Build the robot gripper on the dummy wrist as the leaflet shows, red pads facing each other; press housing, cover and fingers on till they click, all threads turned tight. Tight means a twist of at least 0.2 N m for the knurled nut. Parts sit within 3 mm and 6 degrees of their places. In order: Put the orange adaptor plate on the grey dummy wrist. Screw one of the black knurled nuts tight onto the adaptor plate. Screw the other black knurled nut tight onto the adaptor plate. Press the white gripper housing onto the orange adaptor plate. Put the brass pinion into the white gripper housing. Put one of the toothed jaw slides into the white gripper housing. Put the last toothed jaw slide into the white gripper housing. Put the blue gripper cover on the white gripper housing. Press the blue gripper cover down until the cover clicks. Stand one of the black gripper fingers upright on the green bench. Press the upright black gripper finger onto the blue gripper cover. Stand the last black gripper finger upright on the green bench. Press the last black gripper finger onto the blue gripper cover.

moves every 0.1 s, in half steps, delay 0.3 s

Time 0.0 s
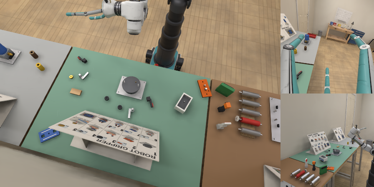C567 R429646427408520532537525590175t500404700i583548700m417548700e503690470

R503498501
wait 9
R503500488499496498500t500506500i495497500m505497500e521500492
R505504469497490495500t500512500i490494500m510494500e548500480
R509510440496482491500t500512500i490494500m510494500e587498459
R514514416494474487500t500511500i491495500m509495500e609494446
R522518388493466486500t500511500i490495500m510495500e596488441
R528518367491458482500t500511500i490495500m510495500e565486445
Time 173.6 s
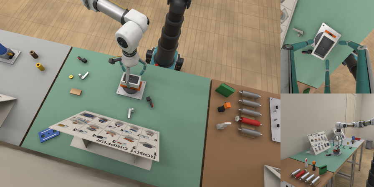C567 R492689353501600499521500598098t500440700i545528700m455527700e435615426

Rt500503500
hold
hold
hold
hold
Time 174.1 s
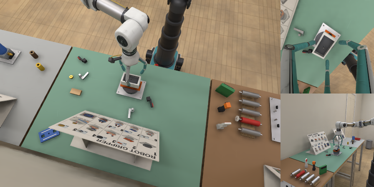C567 R492688353501600499521500598094t500446700i546527700m454527699e435615426

R495486503500502500500t500506500i495497500m505497500
R485476505500504500500t500511500i491495500m510494500
R455468508500510500500t500512500i490494500m510494500
R426468513500518500500t500512500i490494500m510494500
R390476519500528500500t500512500i489494500m510494500
R363486523500536500500t500512500i489494500m510494500
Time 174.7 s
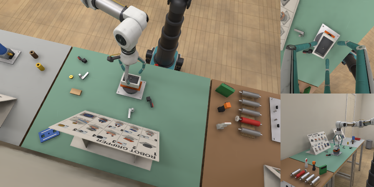C567 R489685353501600499523500597074t500457700i538522700m463522700e434613427

R343498528501540502500t500510500i490494500m510494500e456484585
R336508527501540502500t500505499i494496498m506496499e461484582
R334516528501540502500t500502500i498499500m501499500e468488577
R336524527501540502500t500502500i498499500m502499500e474492567
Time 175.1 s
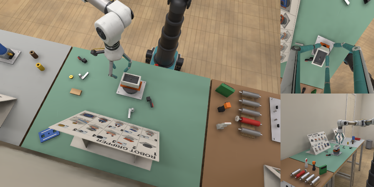C567 R469683356501600499540500592045t500472700i525515700m474515700e426611439

R336532527501542502500t500506499i493496499m507496499
R338538528501542502500t500501500i498499500m502499500
R342548526499540503500i501501500m499501500
R346556526499538503500t500497501i504502501
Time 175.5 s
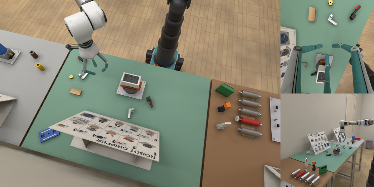C567 R441687360501600500560499580036t500476699i521512699m479512699e422609450

R361566524499534503500
R380572521499530503500
R410572516499524503500
R439568511499516503500e507520488
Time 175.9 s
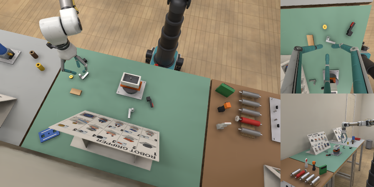C567 R415696364501600500576499565038t500475700i522512699m478513699e421611456

R466556507499510503500
R483542506
R495524503
hold
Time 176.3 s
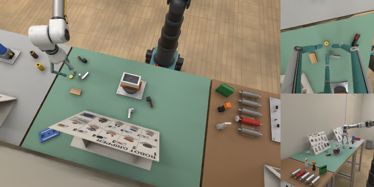C567 R402708366501600500583500556038t500475700i522512700m478513699e421614454

hold
hold
hold
hold
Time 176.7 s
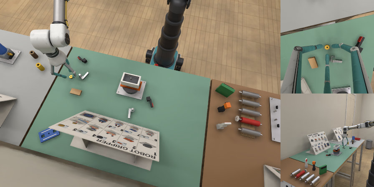C567 R401711366500600500584500555038t500475700i522512700m478513699e422615454

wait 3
R503504501t500504500i496498500m503498500
R503510501
R503522501t500501500i499500500m499500500
R503528501t500505499i494497499m505497499
R503526501t500501500i499500500m501499500
R503518501t500503499i496497499m504498499
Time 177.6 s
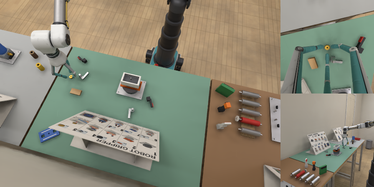C567 R401713366500600500584500555031t500478700i518511700m480511699e422616453

R503508501500500500500t500498501i502501501m499500501
hold
hold
Rt500499500i502501500
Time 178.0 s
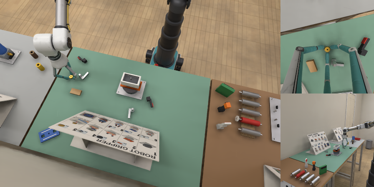C567 R401717366500600500584500555026t500481699i516509699m483510699e423618453

R503500501i502501500
Ri503502500
Rt500505500i496498500m504498500
Ri496498500
Rt500505500m504498500
Rt500505500i496498500m504498500
Rt500505500i496498500m504498500
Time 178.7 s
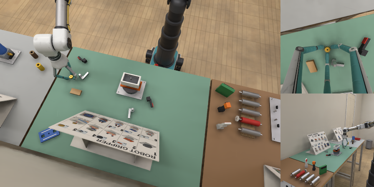C567 R401717366500600500584500555025t500482700i516510699m483510699e423618452

Rt500505500i496497500m504498500
Rt500503499i497497499m504498499
Rt500507497i491494496m509495496
Rt500508496i489493495m511493495
Rm510494496
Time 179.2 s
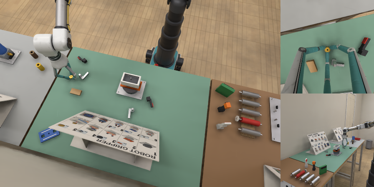C567 R401717366500600500584500555018t500486700i513508700m486508700e423618452

Ri490494497
Ri490495497
hold
hold
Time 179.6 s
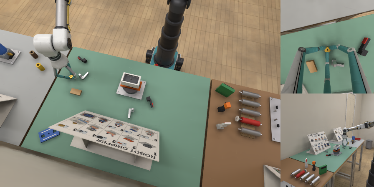C567 R401717366500600500584500555016t500487699i513507699m487507699e423618452

R504484503
R505466502
R517440499
R535418495500498500500
R569406487500496500500
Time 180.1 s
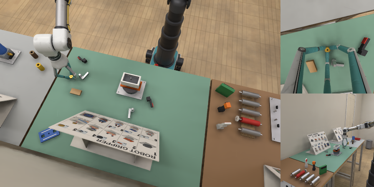C567 R401716366500600500584500555016t500487699i513508699m487507699e423617453

R601402483500492500500e493468503
R630408476500490500500
R647418475502490499500
R659430471502490499500
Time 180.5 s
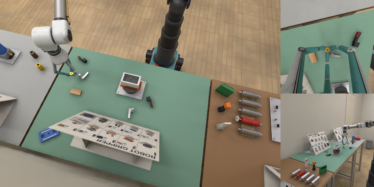C567 R410702364500600499583500556016t500487699i513508699m487507699e421613455

R667440470502490499500
R672448470502488499500e517498443
R673456469502488499500t500507499i490494496e522496434
R673462469500488500500
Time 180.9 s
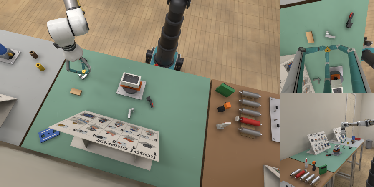C567 R434690359500600500579501561016t500487699i513508699m487507699e422611451

R672468470500488500500
R663474471500490500500
R652482475501490497500
R629490479501492497500
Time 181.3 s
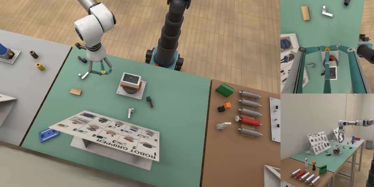C567 R463684354499600500575501566016t500487700i513508699m487507699e426611439

R606498481499492498500
R576504488
R552510493
R528508498
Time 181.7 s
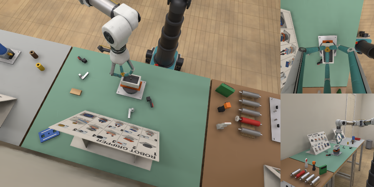C567 R485682350500600500571500570016t500487700i513508699m487507699e434613426

hold
hold
hold
R503498501
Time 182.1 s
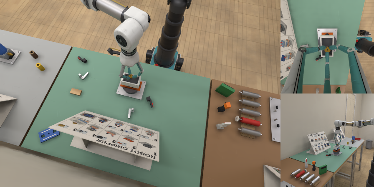C567 R491684349500600500570500571016t500487700i513508699m487507699e437614423

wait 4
R503500501
R500502500
R500506500
R500508500
R501510502
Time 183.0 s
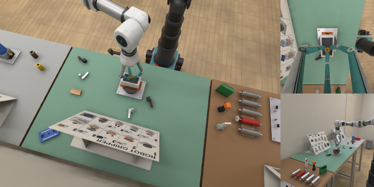C567 R491684349500600500570500571016t500487700i513508699m487507699e437614423

R503510501
R503512501
R503512501
R503512501
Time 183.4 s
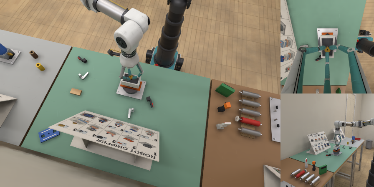C567 R491686349500600500570500571016t500487700i513508699m487507699e437615423

R503512501
R503512501
R503512501
R503512501
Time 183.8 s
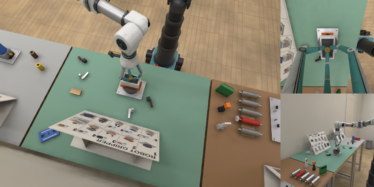C567 R491688349500600500570500571016t500487700i513508699m487507699e437616423

R503512501
R503496501
hold
R503494501
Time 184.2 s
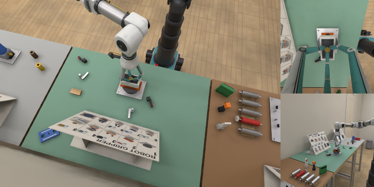C567 R491690349500600499570500571015t500488699i512507699m487508699e437617423

hold
hold
hold
Rt500504498i494498498m506497498
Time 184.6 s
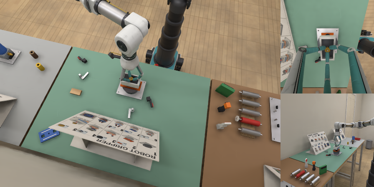C567 R491690349500600500570500571016t500487700i513507699m487508699e437617423

Rt500501500i499500500m501500500
Rt500499500i501500500m499500500
Rt500498500i502501500m498500500
Rt500497500m498501500
Rt500496500i503502500m498501500
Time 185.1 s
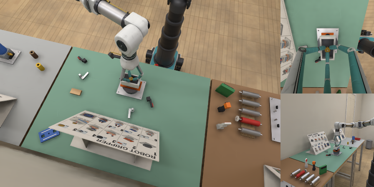C567 R491690349500600500570500571017t500487699i513507699m487509699e437617423

Rt500494501i505503500m498501500
Rt500494501i506504500
Rt500493501
Rt500493501i505505501
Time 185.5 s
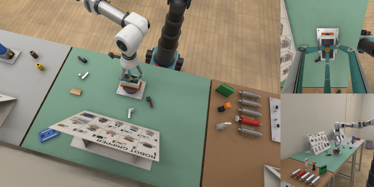C567 R491690349500600500570500571019t500486699i513507698m484509700e437617423

R501498502
R501492502t500493502i505505502
R501488502t500493502i505505502
R503482501
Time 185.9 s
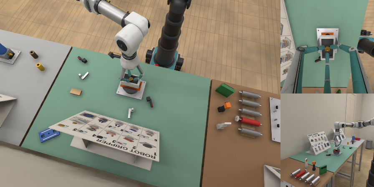C567 R491689349500600500570500571023t500484698i516508698m483510699e437617423

R503478501t500495501
R503474501i501502501
R503474501t500501500i497498500
R503478501t500503499i496497500
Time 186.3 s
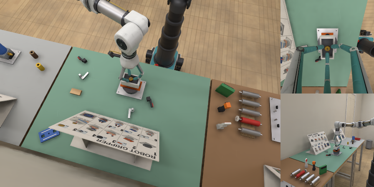C567 R491687349500600500570500571031t500477700i521513699m483510699e437616423

R503484501
R503490501
Rt500501500
Rm499500500
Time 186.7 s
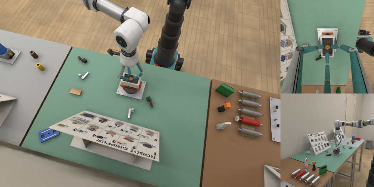C567 R491684349500600500570500571028t500479700i517510700m483510699e437615423

hold
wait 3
R495490503501508502500m501500500
R483482506501520502500
R462480509500542500500
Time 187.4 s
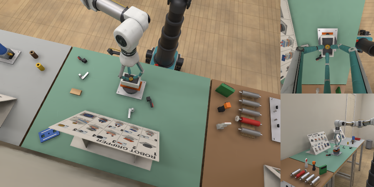C567 R491683349500600500570500571027t500480700i517510700m483510700e437614423

R445484515500564500500
R423490519500588500500
R406496522500606500500
R394502524500618500500e462494564
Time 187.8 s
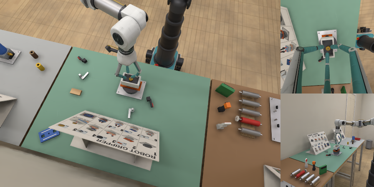C567 R486681350500600500583500556027t500480700i517510700m483510699e434614426

R390508525500622500500
R388512524500626500500
R388516524500626500500
R388520524501626502500
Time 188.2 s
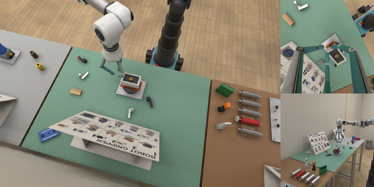C567 R469681353500600500600500497027t500480700i517510700m483510699e428613435

R388524524501626502500
R390528525501626502500
R388532526501626502500e485502547
R388538526498626501500
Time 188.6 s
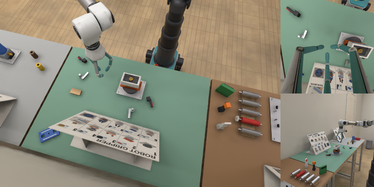C567 R450685357500600500573500432027t500480700i517510700m483510699e424614445

R389542523499624503500
R396548523499618503500
R406552520499608503500
R421558520498590501500
